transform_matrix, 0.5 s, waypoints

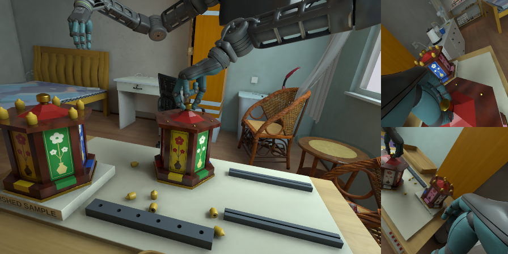R 571 -339 1146, 0 0 -100, 50 87 0, 63, tips 15 8 124, 23 86 125, 6 86 126, -10 40 66. L 395 126 1008, 7 -4 -100, -93 36 -7, 18, tips 15 -30 124, 24 -62 125, 6 -62 125, -10 -43 56. Base. Camera 727 579 1143, -57 -75 -34, -81 58 8
right matrix: -0.867 0.498 -0.001 0.571 0.498 0.867 0.001 -0.339 0.001 0.001 -1.000 1.146; gripper: 0.063; thumb: 0.015 0.008 0.124; index: 0.023 0.086 0.125; middle: 0.006 0.086 0.126; ring: -0.010 0.040 0.066
left matrix: -0.366 -0.928 0.065 0.395 -0.930 0.365 -0.036 0.126 0.009 -0.074 -0.997 1.008; gripper: 0.018; thumb: 0.015 -0.030 0.124; index: 0.024 -0.062 0.125; middle: 0.006 -0.062 0.125; ring: -0.010 -0.043 0.056
base: 0.000 0.000 0.000

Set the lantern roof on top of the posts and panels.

right matrix: -0.867 0.498 0.000 0.571 0.498 0.867 0.002 -0.339 0.001 0.001 -1.000 1.145
left matrix: -0.366 -0.928 0.066 0.396 -0.931 0.364 -0.036 0.127 0.009 -0.075 -0.997 1.000; gripper: 0.019; thumb: 0.015 -0.028 0.124; index: 0.024 -0.064 0.125; middle: 0.006 -0.065 0.125
